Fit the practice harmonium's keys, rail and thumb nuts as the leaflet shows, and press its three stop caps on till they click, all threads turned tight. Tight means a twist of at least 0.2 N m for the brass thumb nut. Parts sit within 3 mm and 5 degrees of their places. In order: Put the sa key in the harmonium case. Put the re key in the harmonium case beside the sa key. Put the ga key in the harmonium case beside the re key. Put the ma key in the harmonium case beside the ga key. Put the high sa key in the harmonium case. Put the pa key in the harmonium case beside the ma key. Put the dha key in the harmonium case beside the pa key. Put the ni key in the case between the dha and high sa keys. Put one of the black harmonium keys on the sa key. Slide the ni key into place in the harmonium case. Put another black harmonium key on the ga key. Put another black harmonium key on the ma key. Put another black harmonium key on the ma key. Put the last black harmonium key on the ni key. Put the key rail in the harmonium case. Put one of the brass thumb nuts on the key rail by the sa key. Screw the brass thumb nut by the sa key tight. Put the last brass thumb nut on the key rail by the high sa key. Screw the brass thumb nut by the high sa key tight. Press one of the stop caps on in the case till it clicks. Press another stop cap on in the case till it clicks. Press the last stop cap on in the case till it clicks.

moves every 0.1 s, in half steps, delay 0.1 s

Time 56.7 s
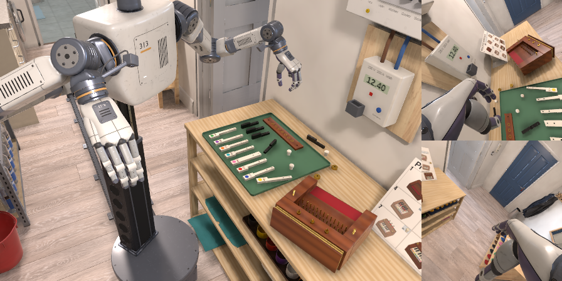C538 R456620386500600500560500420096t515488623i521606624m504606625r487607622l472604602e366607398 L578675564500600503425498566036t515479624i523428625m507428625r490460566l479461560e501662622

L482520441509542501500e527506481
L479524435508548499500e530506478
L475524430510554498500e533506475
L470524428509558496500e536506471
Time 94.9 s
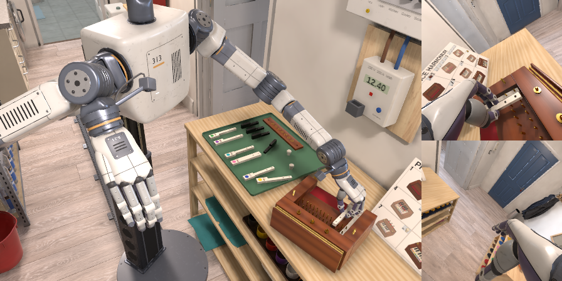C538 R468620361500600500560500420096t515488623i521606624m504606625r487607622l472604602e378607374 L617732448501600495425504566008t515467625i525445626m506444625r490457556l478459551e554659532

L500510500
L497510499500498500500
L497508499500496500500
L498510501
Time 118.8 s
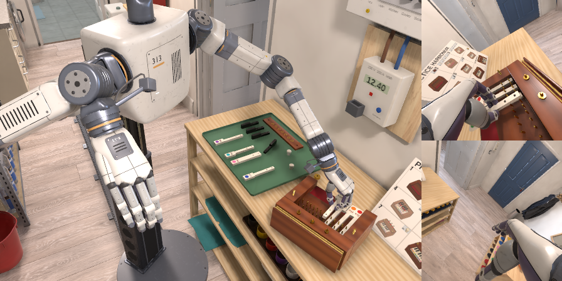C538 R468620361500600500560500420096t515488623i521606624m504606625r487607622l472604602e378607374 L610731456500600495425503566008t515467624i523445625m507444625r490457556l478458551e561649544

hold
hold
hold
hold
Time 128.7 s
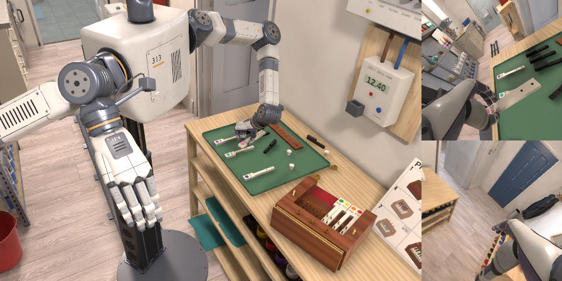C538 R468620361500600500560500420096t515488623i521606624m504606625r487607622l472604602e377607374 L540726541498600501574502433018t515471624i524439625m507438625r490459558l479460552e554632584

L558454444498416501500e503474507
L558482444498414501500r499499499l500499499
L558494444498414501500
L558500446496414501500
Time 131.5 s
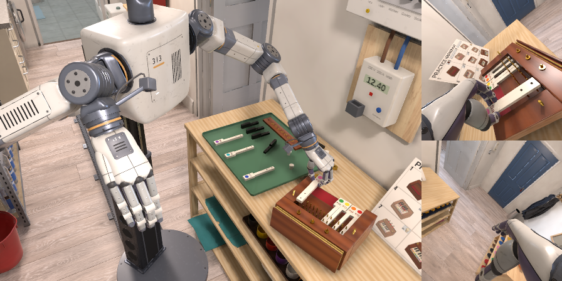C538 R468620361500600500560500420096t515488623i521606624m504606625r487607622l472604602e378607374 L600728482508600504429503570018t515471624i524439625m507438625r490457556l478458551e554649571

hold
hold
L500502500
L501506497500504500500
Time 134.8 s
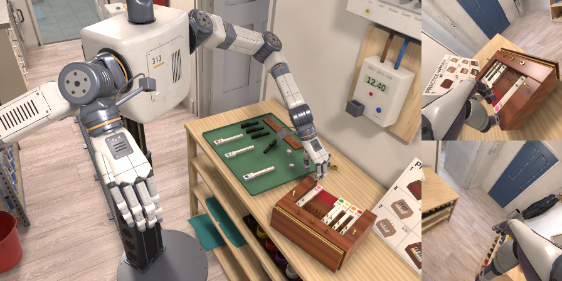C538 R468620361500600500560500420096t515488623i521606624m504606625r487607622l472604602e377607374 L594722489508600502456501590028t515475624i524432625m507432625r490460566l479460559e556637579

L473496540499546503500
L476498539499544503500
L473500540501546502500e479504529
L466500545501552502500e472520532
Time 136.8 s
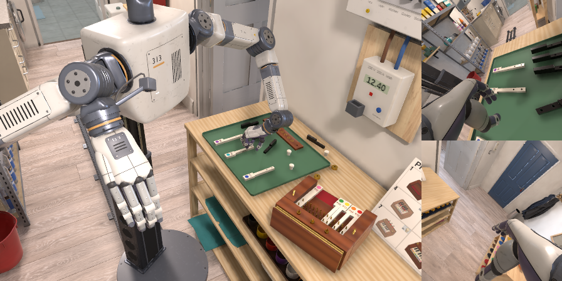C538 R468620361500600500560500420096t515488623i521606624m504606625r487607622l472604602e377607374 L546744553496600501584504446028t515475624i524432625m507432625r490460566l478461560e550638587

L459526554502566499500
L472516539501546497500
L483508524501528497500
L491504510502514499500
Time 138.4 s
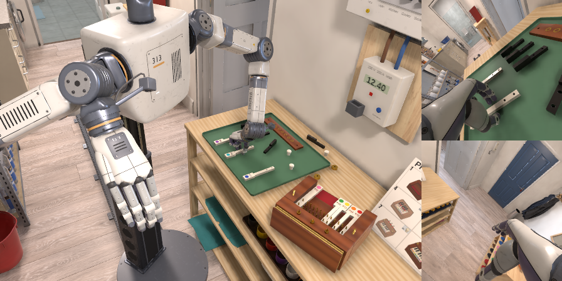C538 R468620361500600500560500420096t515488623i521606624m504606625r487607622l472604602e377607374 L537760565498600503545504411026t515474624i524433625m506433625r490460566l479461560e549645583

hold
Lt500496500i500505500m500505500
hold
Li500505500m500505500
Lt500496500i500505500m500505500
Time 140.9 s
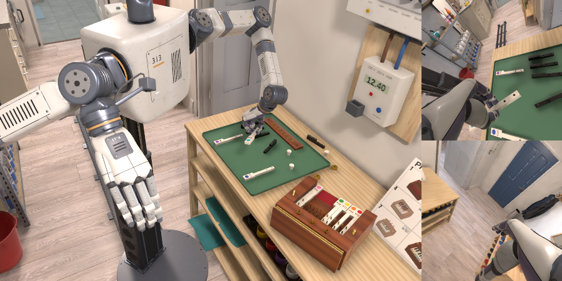C538 R468620361500600500560500420096t515488623i521606624m504606625r487607622l472604602e377607374 L549719547516599494588483456008t515467624i523445625m506444625r490459557l479460552e546621598

L551500410494418468500r500498499l500499499e523516472
L552502407499418470500
L554502406501418476500
L554502406504418483500
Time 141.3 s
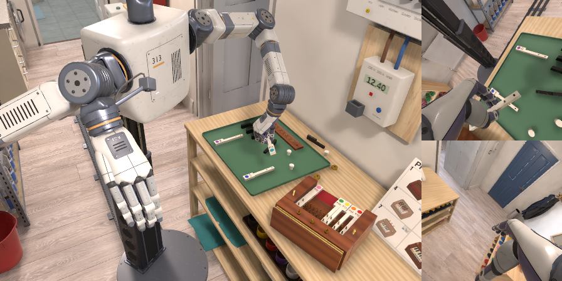C538 R468620361500600500560500420096t515488623i521606624m504606625r487607622l472604602e378607374 L561717529538592507592461511008t515467624i523445625m506444625r490457556l478458551e550624593

L557500408503418490500
L557500410501418497500
L558500411497416503500
L560500411490416506500
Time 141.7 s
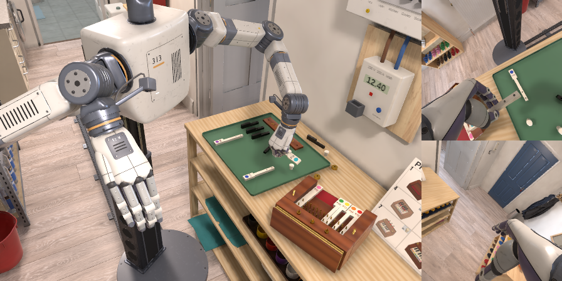C538 R468620361500600500560500420096t515488623i521606624m504606625r487607622l472604602e378607374 L572717511533589532568454557008t515467624i523445625m506444625r490457556l478458550e557632580

L562498414482418509500
L560498417476418509500e510516464
L559498420471418507500
L560498421467418502500
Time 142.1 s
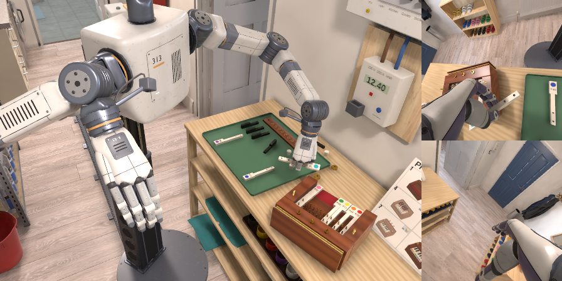C538 R468620361500600500560500420096t515488623i521606624m504606625r487607622l472604602e378607374 L583717493507594534526465590008t515467624i523445625m506444625r490457556l478458550e561637569

L558502422464416496500
L556506423465416492500
L552518424468420489500
L547534426473428487500
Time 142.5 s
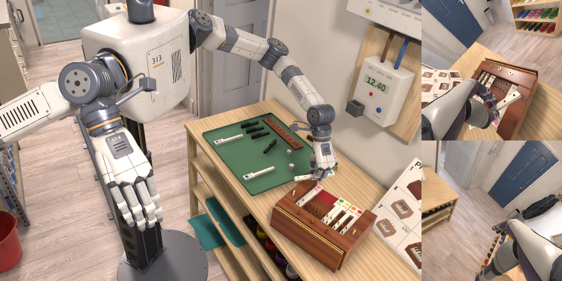C538 R468620361500600500560500420096t515488623i521606624m504606625r487607622l472604602e377607374 L595718476493599511469488594008t515467624i523445625m506444625r490457556l478458550e560642565

L537548439482440487500
L527554453490454491500
L517550472495470493500
L508536488499486496500
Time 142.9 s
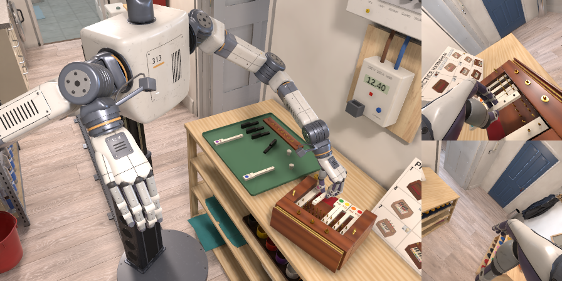C538 R468620361500600500560500420096t515488623i521606624m504606625r487607622l472604602e378607374 L604726463498600495432502573008t515467624i523445625m506444625r490457556l478458550e557654556

L502520499
L501508502
hold
hold
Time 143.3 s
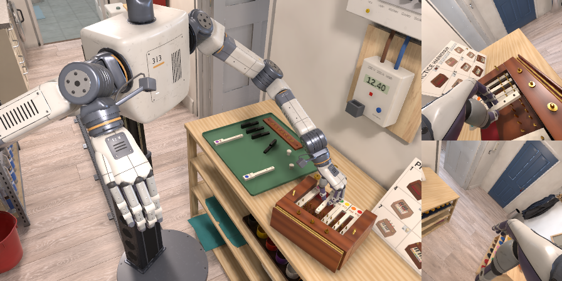C538 R468620361500600500560500420096t515488623i521606624m504606625r487607622l472604602e378607374 L605731461500600495427504568008t515467624i523445625m506444625r490457556l478458550e555657552

hold
L499502498
L499506498501502497500
L499510496501504497500
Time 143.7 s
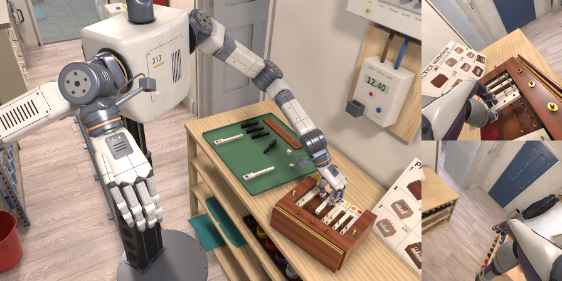C538 R468620361500600500560500420096t515488623i521606624m504606625r487607622l472604602e377607374 L605731461500600495427504569008t515467624i523445625m506444625r490457556l478458550e555657552

L499510498
L499510498
L500510500
L497510499
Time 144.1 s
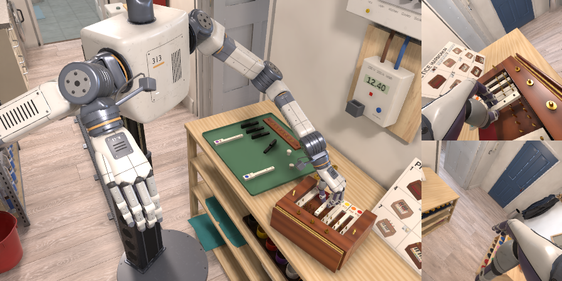C538 R468620361500600500560500420096t515488623i521606624m504606625r487607622l472604602e377607374 L605733461501600495429504570008t515467624i523445625m506444625r490457556l478458550e554658551

L498508501500498500500
L498508501
L500508500500498500500
L501510497500500500500
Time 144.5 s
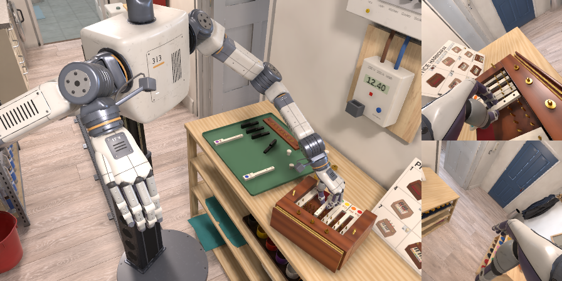C538 R468620361500600500560500420096t515488623i521606624m504606625r487607622l472604602e377607374 L604735461501600495428504569008t515467624i523445626m506444625r490457556l478458550e554659551

L501510497500506500500
L502508499500508500500
L502502499
hold
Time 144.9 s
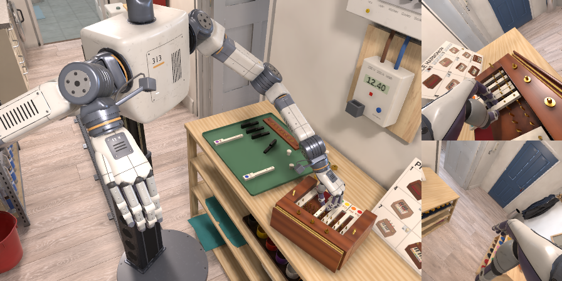C538 R468620361500600500560500420096t515488623i521606624m504606625r487607622l472604602e377607374 L605737460501600495430504572008t515467624i523445625m506444625r490457556l478458550e554659550

hold
L500500500t501491497i499505498m500504498
Lt500499500i500501500m500501500
Lt500502500i500498500m500498500
Lt500502500i500497500m500497500
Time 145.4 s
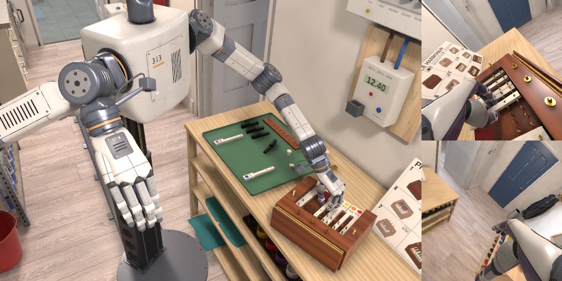C538 R468620361500600500560500420096t515488623i521606624m504606625r487607622l472604602e377607374 L605737460501600495430504572010t515468625i524444626m506444626r490457556l478458550e554659549

hold
hold
Lt500498500i500497500m500498500r500502504l500501503
Lr500501503
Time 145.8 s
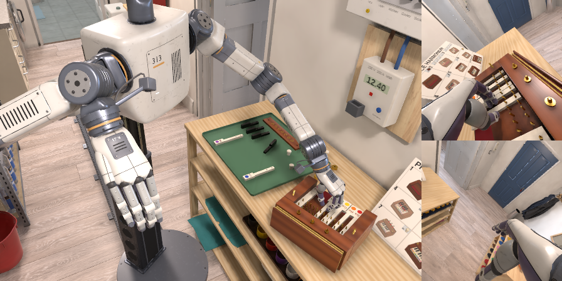C538 R468620361500600500560500420096t515488623i521606624m504606625r487607622l472604602e377607374 L605737460501600495430504572014t514470624i523441626m506441625r490457556l478458551e554659549

L500492500r500502507l501502506
L500474500r500500504l500501503
L501452502500502500500r500500504e514474520
L498430505500508500500r500500502l500500502e520462531
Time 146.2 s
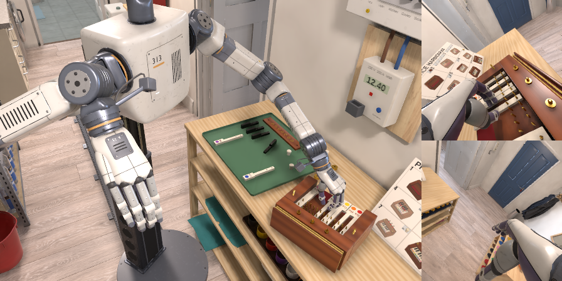C538 R468620361500600500560500420096t515488623i521606624m504606625r487607622l472604602e377607374 L605734460501600495430504572014t515468624i523439626m506439625r490459562l478460556e554658550

L490428514500518500500r500500502e522454541
L481442524500534500500
L477468535500548500500r500501501l501500502
L473486540501558502500r500501501
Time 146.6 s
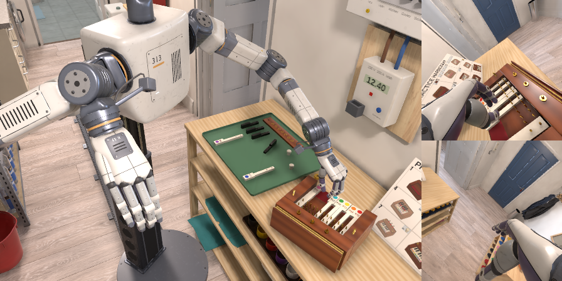C538 R468620361500600500560500420096t515488623i521606624m504606625r487607622l472604602e377607374 L602721464501600495444504583014t515468624i523439626m506439625r490459565l478460558e558650558

L471498543501562502500r500501501
L471500543500564500500
L470500544498566501500
L467500547498570501500
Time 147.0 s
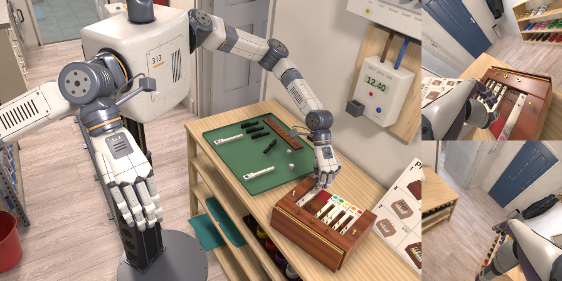C538 R468620361500600500560500420096t515488623i521606624m504606625r487607622l472604602e377607374 L596720473499600496484504599014t514468624i523439626m506439625r490460566l479460559e560642565

L462502553498576501500
L461502555500582500500
L459502556500584500500
L459502556500586500500
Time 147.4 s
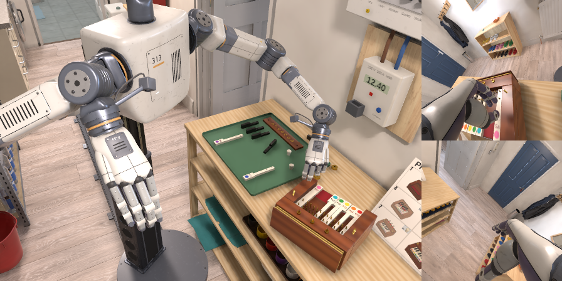C538 R468620361500600500560500420096t515488623i521606624m504606625r487607622l472604602e377607374 L588720484498600497537504593014t514468624i523439626m506439625r490460566l479460559e558643568

L458504559501586502500
L459506556501584502500e510496481
L460516558501584502500
L460526558500586500500
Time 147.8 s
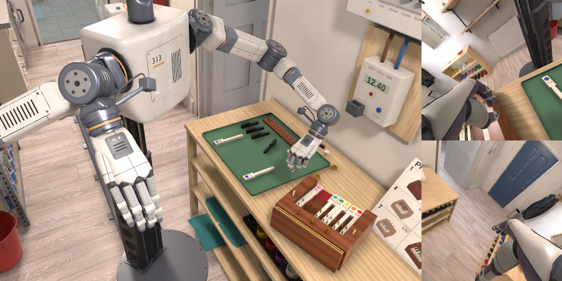C538 R468620361500600500560500420096t515488623i521606624m504606625r487607622l472604602e377607374 L580720495496600498583504556014t514468624i523439626m506439625r490460566l479460559e559643567

L458538559500586500500
L458548557502586499500
L458558557503586501500e500514478
L456564558503586501500e499514481
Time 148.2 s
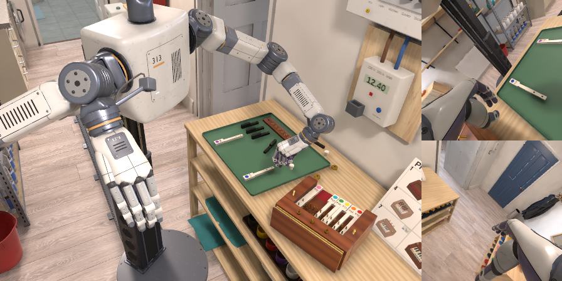C538 R468620361500600500560500420096t515488623i521606624m504606625r487607622l472604602e377607374 L571728507497600500600503499014t514468624i523439626m506439625r490460566l479460559e559645564

L458564559500584500500
L458564559500584500500
L459562556500584500500
L462552551500576500500
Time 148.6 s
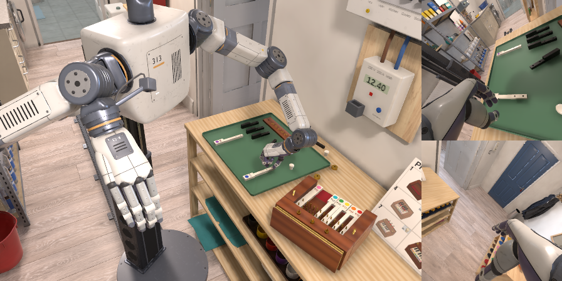C538 R468620361500600500560500420096t515488623i521606624m504606625r487607622l472604602e378607374 L563742519497600502581504442014t514468624i523439626m506439625r490460566l479460559e558648561

L466542545500566500500
L475530535502550499500
L484520521502532499500
L491510510500518500500
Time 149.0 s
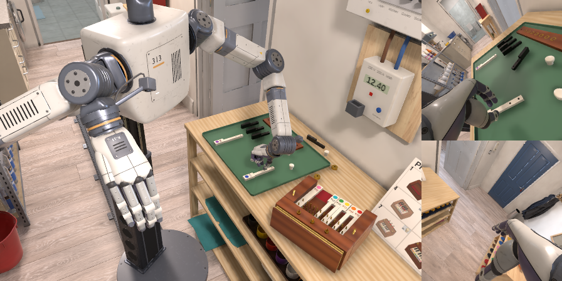C538 R468620361500600500560500420096t515488623i521606624m504606625r487607622l472604602e378607374 L556750528498600503550504413014t514468624i523439626m506439625r490460566l479460559e557650562

hold
L499500503
hold
hold
L500516500t501503500i500497500m500496500
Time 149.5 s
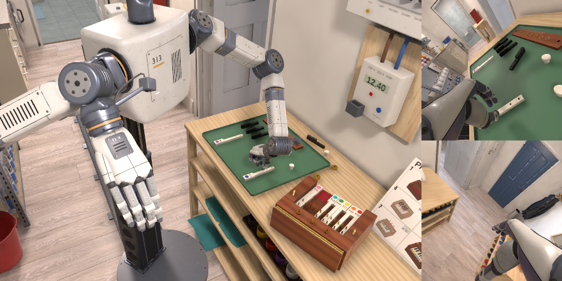C538 R468620361500600500560500420096t515488623i521606624m504606625r487607622l472604602e378607374 L556750529498600503545504411014t514468624i523439626m506439625r490460566l479460559e556651563

L500530500503498501500t501506500i500494500m500493500
L500536500
L500532500
L501528502t500501500e498510484
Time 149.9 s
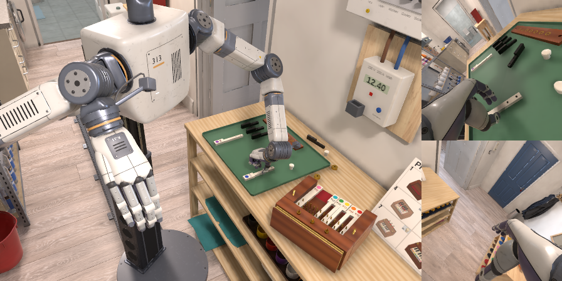C538 R468620361500600500560500420096t515488623i521606624m504606625r487607622l472604602e378607374 L556756529498600504546505411025t515473624i523433626m506433625r490460566l479460559e555654560

L498522501
L500512500
hold
hold
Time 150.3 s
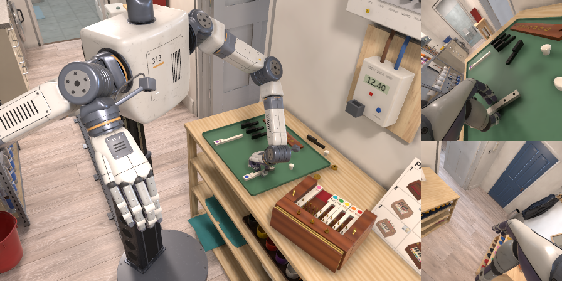C538 R468620361500600500560500420096t515488623i521606624m504606625r487607622l472604602e378607374 L556759529498600504546505411026t515473624i523433626m506432626r490460566l479460559e555655557

hold
Lt500495500i500506500m500505500
hold
Lt500495500i500506500m500506500
Lt500495500i500506500m500506500
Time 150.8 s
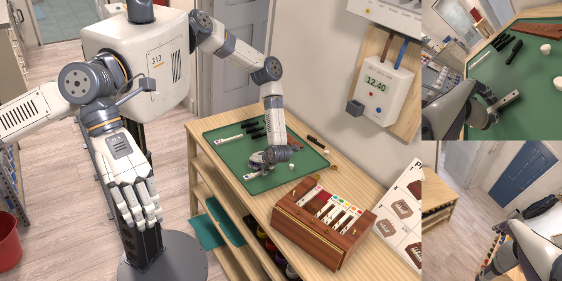C538 R468620361500600500560500420096t515488623i521606624m504606625r487607622l472604602e377607374 L556759529498600504546504411018t515470625i524438626m506437626r490460566l479460559e555655557

Lt500495500i500506500m500506500
Lt500495500i500506500m500506500
Lt500499500i500505500m500506500
Lt500494498i499503498m500502498
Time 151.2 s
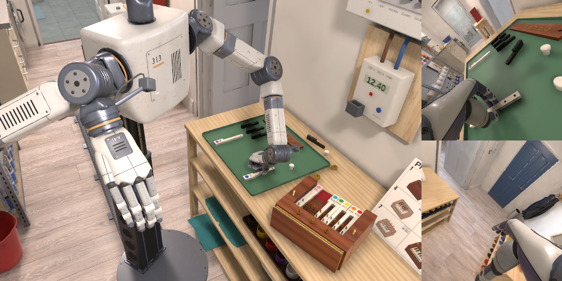C538 R468620361500600500560500420096t515488623i521606624m504606625r487607622l472604602e377607374 L556759529498600504546504411010t515468625i524444626m506443626r490460566l479460559e555655558

Lt501487496i499505497m500504497r500500498l500500498
L500504500t502480493i498507496m499506495r500500497
L500500500i498508497l501500497
L498490501m499507497r500500497
